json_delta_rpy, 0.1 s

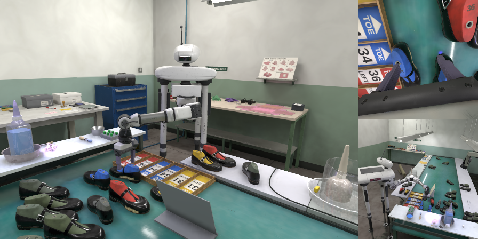R 681 -355 820, 0 0 -100, 81 -59 0, 86. Base. Camera 1774 -180 1326, -97 8 -24, 8 100 2

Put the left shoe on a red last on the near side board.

{"arm": {"position": {"x": 28.3, "y": 2.3, "z": -0.8}, "grip": 0.80}}
